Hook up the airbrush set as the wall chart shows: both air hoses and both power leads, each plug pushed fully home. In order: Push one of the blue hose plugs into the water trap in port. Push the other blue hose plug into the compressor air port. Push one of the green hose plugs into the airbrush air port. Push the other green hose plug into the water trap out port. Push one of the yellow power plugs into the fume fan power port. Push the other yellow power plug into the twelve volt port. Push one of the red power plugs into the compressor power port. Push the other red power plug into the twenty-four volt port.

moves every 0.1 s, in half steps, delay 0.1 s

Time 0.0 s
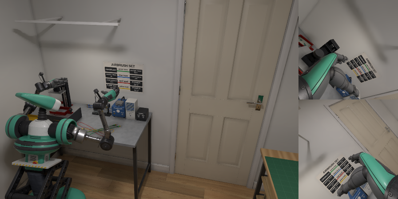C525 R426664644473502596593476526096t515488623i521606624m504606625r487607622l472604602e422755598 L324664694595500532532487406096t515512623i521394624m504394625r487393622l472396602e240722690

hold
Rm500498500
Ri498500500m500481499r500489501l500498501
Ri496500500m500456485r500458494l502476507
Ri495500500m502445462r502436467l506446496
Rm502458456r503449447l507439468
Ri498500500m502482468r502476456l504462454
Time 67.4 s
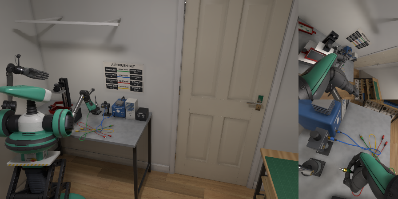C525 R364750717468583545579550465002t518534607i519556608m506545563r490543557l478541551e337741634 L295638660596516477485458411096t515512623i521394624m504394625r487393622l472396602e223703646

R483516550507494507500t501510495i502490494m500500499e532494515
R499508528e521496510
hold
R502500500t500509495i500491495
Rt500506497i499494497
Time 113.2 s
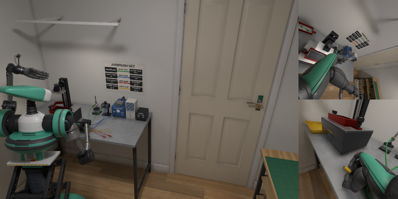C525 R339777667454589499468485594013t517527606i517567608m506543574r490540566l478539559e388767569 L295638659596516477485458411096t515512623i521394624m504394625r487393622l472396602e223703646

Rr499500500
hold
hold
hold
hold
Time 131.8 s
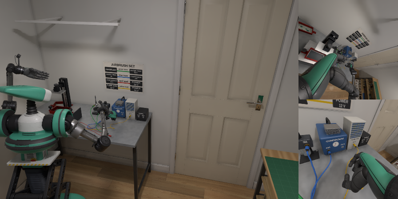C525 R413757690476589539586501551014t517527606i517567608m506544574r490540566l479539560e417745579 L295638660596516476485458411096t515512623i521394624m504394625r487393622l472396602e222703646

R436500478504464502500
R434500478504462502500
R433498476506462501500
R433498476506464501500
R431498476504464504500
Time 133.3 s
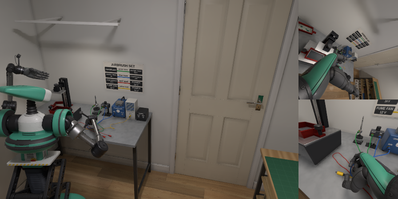C525 R360766673446584510508494599014t517527606i517567608m506544574r490540566l479539560e414748567 L295638660596516477485458411096t515512623i521394624m504394625r487393622l472396602e222703646

hold
hold
R500500500
hold
R496502500
R494504503
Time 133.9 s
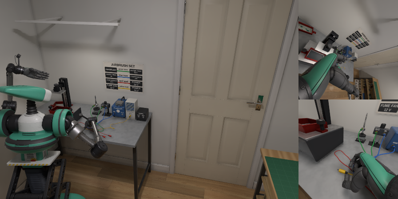C525 R359769673446584509506493600014t517527606i517567608m506544574r490540566l479539560e414748567 L295638660596516477485458411096t515512623i521394624m504394625r487393622l472396602e222703646

R492506503
R492506503
R490506501
R490506501500502502500
R490506501
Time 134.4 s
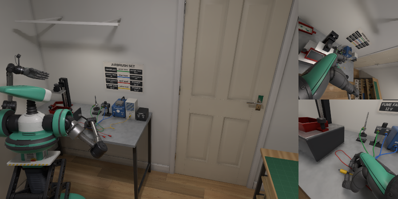C525 R357771674446584509506493600014t517527606i517567608m506544574r490540566l479539560e413749568 L295638660596516477485458411096t515512623i521394624m504394625r487393622l472396602e222703646

R492506503
R492506503
R492508501
R492508501
R494508503
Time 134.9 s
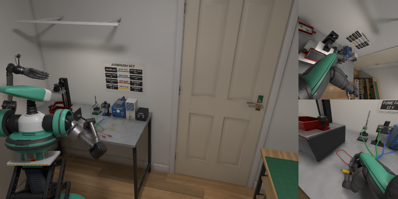C525 R354773674446583509507494600014t517527606i517567608m506544574r490540566l479539560e411751568 L295638660596516477485458411096t515512623i521394624m504394625r487393622l472396602e222703646

R496508502
R496508500
R496510500
R498510500
R500510500
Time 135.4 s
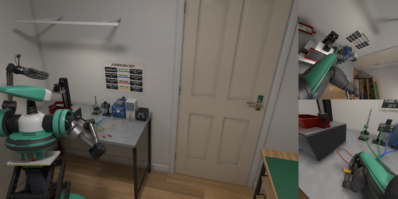C525 R353776675446583509507494600014t517527606i517567608m506544574r490540566l479539560e410752568 L296638660596516477485458411096t515512623i521394624m504394625r487393622l472396602e222703646

R500512500
R500512500
R500498500
hold
hold
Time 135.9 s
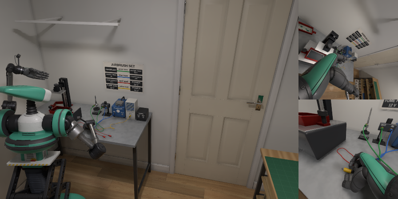C525 R353777675446584510507493600014t517527606i517567608m506544574r490540566l479539560e410752568 L295638659596516477485458411096t515512623i521394624m504394625r487393622l472396602e222703646

hold
hold
hold
Rt500504500i500496500
Rt500505500i500495500
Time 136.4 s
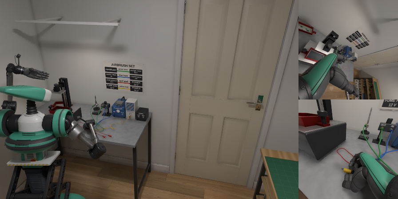C525 R353777675446584509507494600014t517527606i517567608m506544574r490540566l479539560e410752568 L295638659596516477485458411096t515512623i521394624m504394625r487393622l472396602e222703646

R500500498
Ri500495500
Ri501495500
Rt500501500i501495500
Rt500502500i501495500
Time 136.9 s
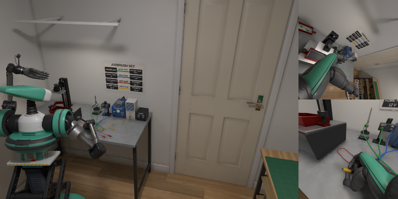C525 R353777675446584509507494600005t517532606i518560608m506544574r490540566l479539560e410752568 L295638660596516477485458411096t515512623i521394624m504394625r487393622l472396602e222703646

Rt500503500i500495500
Rt500504500i499500500
Rt500502498i500497498l500500499
Rt501506496i502493496m500500497r500500497l500500497
Rt501509495i502489494l501500497
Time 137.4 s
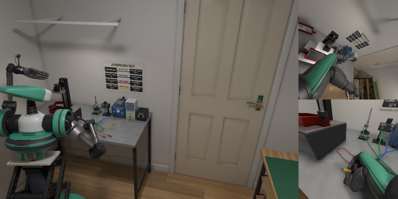C525 R353777675446584509507494600002t517534606i519557608m507544573r490540565l479539559e410752568 L295638660596516477485458411096t515512623i521394624m504394625r487393622l472396602e222703646

Rm500500497r500500497
Rt501509496i502491495m500500497r500500497l501501498
Rt501506497i502493496m500500497l500500498
Rt500504498i501495498m500500497r500500497l500500498
R498500500502502500500m500500497r500500497l500500498
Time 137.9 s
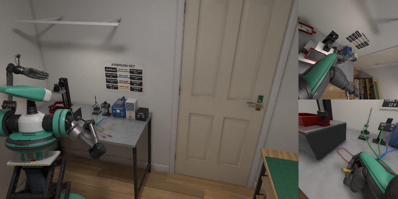C525 R353777675446583509507494600001t518534606i520556608m507544569r490540561l479540555e410752568 L296638660596516477485458411096t515512623i521394624m504394625r487393622l472396602e222703646

Rm500500497l500501498
R500500500500500500500t500505498i500494497m500500497r500501497l500501498
Rt501506497i501493496m500500497l500501498
R500502500i501494497m500501498l500501498
R502492498500502500500t500505498r499501499
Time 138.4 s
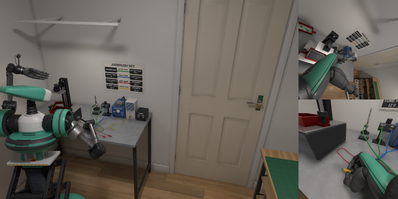C525 R353777675446583510508493599002t518534606i518556608m507544564r490541558l479541552e410752568 L295638660596516477485458411096t515512623i521394624m504394625r487393622l472396602e222703646

R509468491500506502500t500506497i501493496
R524444482500510502500t500505498i501494497r499501499
R547436465498514504500r500501499
R564438454496516504500t500506497i501493496
R575446445497518506500t501507497i502492496
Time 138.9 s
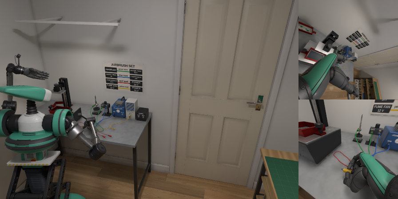C525 R360766670445582514516494599002t518534607i518556609m507545563r490542556l478542551e411750563 L295638660596516476485458411096t515512623i521394624m504394625r487393622l472396602e222703646

R581456442497518506500t501508496i502491495
R585464440497518506500t501509495m500500499
R587466441497520506500t501510495i501490494
R589468445497522506500
R591468447497526506500r500501499
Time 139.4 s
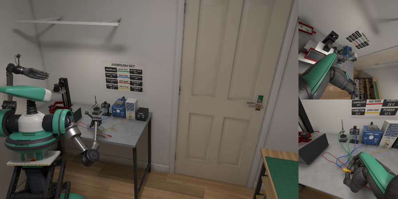C525 R381754655443579522533497594002t518534607i518556609m507545563r490542556l478542551e404747543 L295638660596516476485458411096t515512623i521394624m504394625r487393622l472396602e222703646

R592470453497532506500
R591472459496534504500
R585474468496536504500
R580476476496538504500
R575480483498538504500
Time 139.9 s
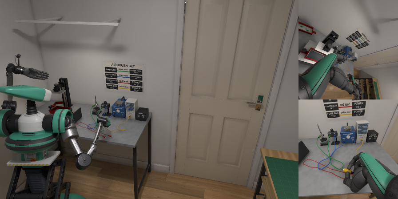C525 R406746645449577538562502578002t518534607i518556609m507545562r490543556l478542551e394747533 L295638659596516477485458411096t515512623i521394624m504394625r487393622l472396602e223703646

R569484489498538502500
R564486494498538502500
R562486500498538502500
R563490506498538502500
R564496516496538500500
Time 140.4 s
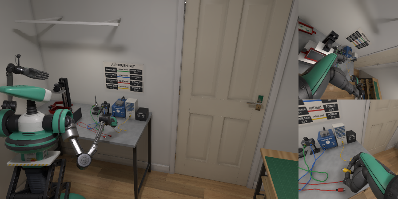C525 R422743644461577551583505556002t518534607i518556609m507545562r490543556l478542551e395747534 L295638659596516477485458411096t515512623i521394624m504394625r487393622l472396602e223703646

R565502526496538498500
R568506536496538498500
R571514545496538498500
R572520557494538499500e559478555
R571526568494534497500e564470562
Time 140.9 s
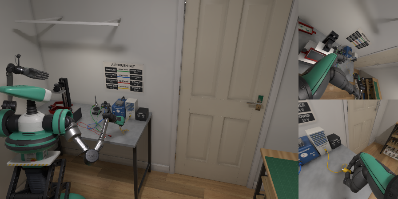C525 R441744653480579558597506525002t518534607i518556609m507545562r490543556l478542551e405745543 L295638659596516477485458411096t515512623i521394624m504394625r487393622l472396602e222703646

R567530574494532497500
R562536578494530497500
R558538583492526497500
R554540585491524495500e550446586
R550538580493522495500e546434584
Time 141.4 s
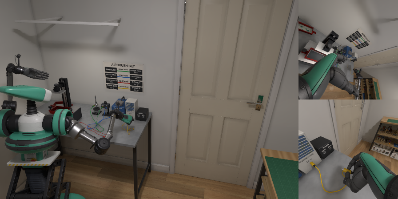C525 R460755675499583555600504496002t518534607i518556609m507545562r490543556l478542551e423734566 L296638660596516477485458411096t515512623i521394624m504394625r487393622l472396602e222702646

R543532568496520496500e535438575
R534528559496516498500
R529526555496512498500
R531522547496512498500
R528518543498512498500e484524564
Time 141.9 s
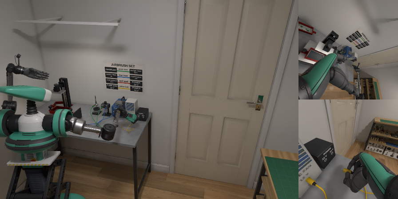C525 R470761689508585552598501483002t518534607i518556609m507545562r490543556l478542551e429721582 L295638660596516477485458411096t515512623i521394624m504394625r487393622l472396602e222702646

R523518546498510498500e466560566
R517520549498506498500e459562570
R515520549498506498500e460544568
R508516539500504498500
R500510522
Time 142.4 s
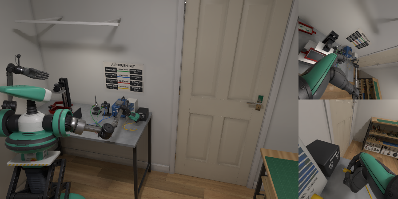C525 R476766700513586549597500474002t518534607i518556609m507545562r490543556l478542551e422731599 L296638660596516477485458411096t515512623i521394624m504394625r487393622l472396602e223702646

Rt501509496i502491495
R500500500500500500500t500506497i501494496
Rt500505498i501494497
Rm500500501
R498500500r500500501
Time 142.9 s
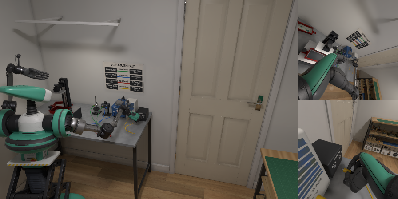C525 R476767702513586549597500474002t518534607i518556609m507545562r490543556l478542551e420732603 L295638659596516477485458411096t515512623i521394624m504394625r487393622l472396602e222702646

hold
R500498504
R501496508
R501496510
R501498510
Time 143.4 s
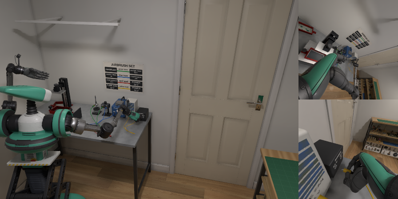C525 R476766703513586549597500474002t518534607i518556609m507545563r490543557l478542551e420732604 L296638660596516477485458411096t515512623i521394624m504394625r487393622l472396602e222703646

R501498510
R501498510
R503498510
R503498510
R501498510
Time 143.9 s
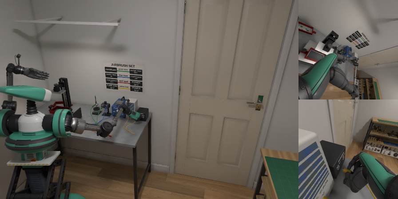C525 R477766705513586549597500474002t518534607i518556609m507545563r490543557l478542551e418732607 L296638660596516477485458411096t515512623i521394624m504394625r487393622l472396602e223703646

R501498510
R503498510
R503498510
R503498510
R501500510
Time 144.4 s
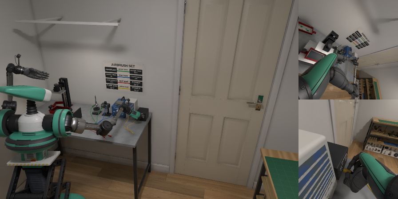C525 R478766708513586549597500474002t517534607i518556609m507545563r490543557l478542551e417731611 L296638659596516477485458411096t515512623i521394624m504394625r487393622l472396602e223703646

Rt501506497
R500500504t501507497i501493496
Rt502508496i502492495r500500499
Rt502509496i502491494
R500498504t502512494i502488492
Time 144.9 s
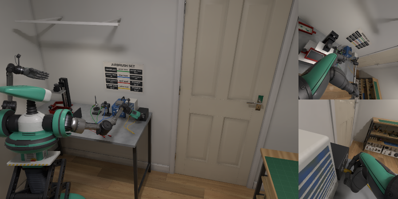C525 R478766709513586549597500474002t517534607i519556609m507545563r490543556l478542551e416731612 L295638659596516477485458411096t515512623i521394624m504394625r487393622l472396602e223703646

R501498508t503517491i503484489
R501498512
R500500516t504517490i498484488
R500500516m500500499
R500500516
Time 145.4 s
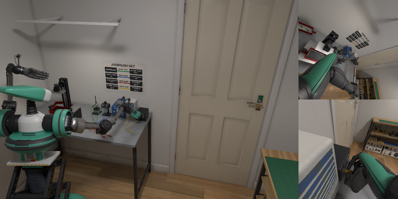C525 R478766710513586549596500474002t515534607i519556609m507545563r490543556l478542551e415731614 L295638659596516477485458411096t515512623i521394624m504394625r487393622l472396602e223703646

R502500516
hold
R499498510
hold
hold
R498498504t506518490i503483489
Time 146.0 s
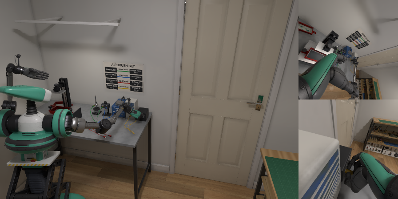C525 R479766711513586549596500474002t515534607i519556609m507545562r490543556l478542551e414730616 L295638659596516477485458411096t515512623i521394624m504394625r487393622l472396602e223703646

R498498500
R498500498
R497500494
hold
hold
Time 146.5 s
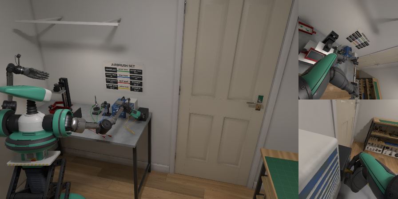C525 R478766711513586549597500474001t517534607i518556609m507545562r490543556l478542551e415731615 L296638660596516477485458411096t515512623i521394624m504394625r487393622l472396602e222703646

Rt504515491i503485489
Rt505516491i504484489
Rt504517490i504483488
Li499500500m500507500r500502500
Li497500500m500533494r500520501l501508504
Li495500500m501556473r501552487l503537506
Li495500500m502551457r502563457l507561486
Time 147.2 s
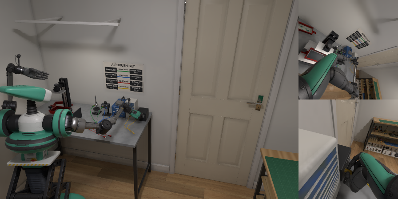C525 R478766711513586549597500474001t518534607i518556609m507545562r490543556l478542551e415731614 L296638660596516477485458411092t515512623i519394624m504416623r487406623l472400605e222703646

Lm502528460r502543447l506555457
Lm501508478r502515460l504527453
Lm501503492r501501486l501504472
Lm500501495r500500498l500499493
Lm500500496r500499497l501499497
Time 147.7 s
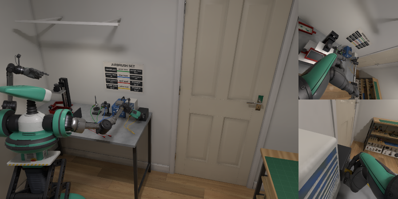C525 R478766711513586549597500474001t518534607i518556609m507545562r490543556l478542551e415731614 L296638660596516477485458411071t515512623i515395624m506457578r490460569l479461562e222703646

Lr500500498l500500498
Rt503516491i503485490 Lr500500498
Rt501507497i501493496 Lr500500499
R500498500t500499500i499500500
Ri500501500
R500496498t500498500i500502500
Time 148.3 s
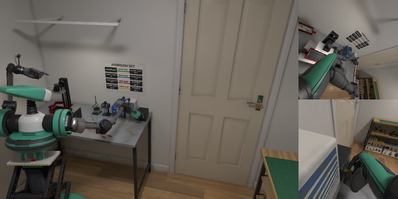C525 R478766711513586549597500474002t517534607i518556609m507545562r490543556l478542551e415731614 L296638660596516477485458411072t515512623i515395624m506456575r490460566l479461560e222703646

R499488490t500497501i500503500
R496476476t500496500i499504500
R489462467t500492501i499510499m500499505r500498504l500499501
R486452459t500495500i499508499m500498507r500499503l500498505
R479442454t500498499m500498508r500498507l500499504
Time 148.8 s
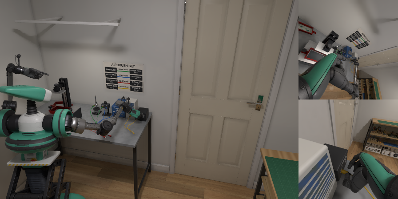C525 R477761706513586549597500474012t517527608i517564609m507544565r490542558l478541552e420731607 L296638660596516476485458411072t515512623i515395624m506456575r490460566l479461560e223703646

R471436451i500501499m500500506l500499503e533476445
R461448448m500501505r500500504l500500502e532474441
R454472444r500500502
R457500452r500500502l501500502
R468514465
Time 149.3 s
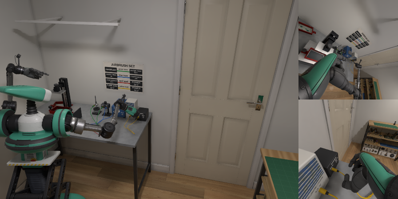C525 R468749694514586550597500474014t517526606i517567608m507544573r490541564l478540556e426726594 L295638659596516476485458411072t515512623i515395624m506456575r490460566l479461560e223703646

R482518480r500500502l500500502
Rl500500502
R498500498
hold
hold
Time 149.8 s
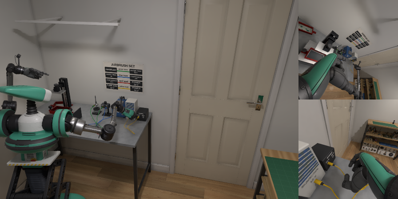C525 R464752689513586549597500474014t517527606i517567608m507544574r490541566l478540559e427726588 L296638660596516477485458411072t515512623i515395624m506456575r490460566l479461560e222703646

B500499500
B500496499
B499491498
B499487497
B499482497
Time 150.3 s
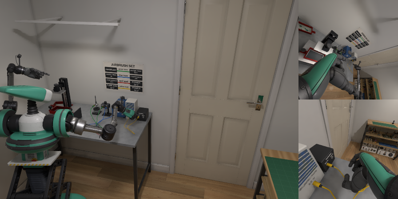C525 R466751689514586549597500474014t517527606i517567608m507544574r490541566l478540559e429726588 L298638660596516476485458411072t515512623i515395624m506456575r490460566l479461560e224703646

B499478496
B498474495
B498470493
B498465493
B498462492
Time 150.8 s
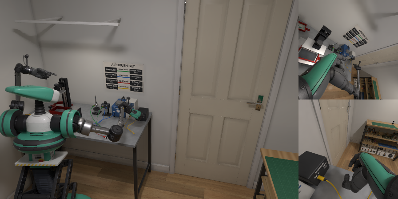C525 R482751685514586549596500472014t517527606i517567608m507544574r490541566l478540559e441726585 L313638659595516474483458411072t515512623i515395624m506456575r490460566l479461560e238703646

B497458492
B497455491
B497452490
B497449489
B496446489
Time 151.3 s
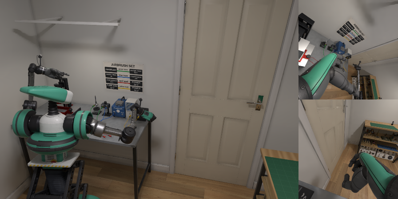C525 R509751677516586548595500469014t517527606i517567608m507544574r490541566l478540559e464726579 L340638657594516471480458412072t515512623i515395624m506456575r490460566l479461560e263703647

B496444489
B496442488
B496440488
B496438487
B496437487
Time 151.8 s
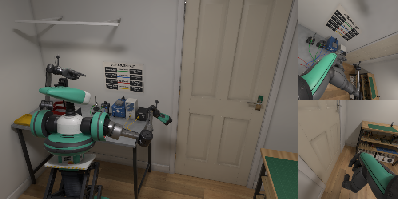C525 R544751666518586548594500465014t517527606i517567608m507544574r490541566l478540559e495726570 L374638653593516467476458413072t515512623i515395624m506456575r490460566l479461560e297703646

B496436487
B495436487
B495436487
B496436487
B496436487
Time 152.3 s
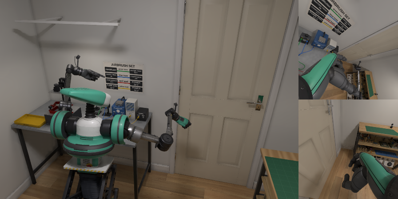C525 R583752652520586547592500460014t517527606i517567608m507544574r490541566l478540559e528726558 L412638647591516463472458414072t515512623i515395624m506456575r490460566l479461560e334703644

B496436487
B496437487
B496439487
B495441488
B496443489
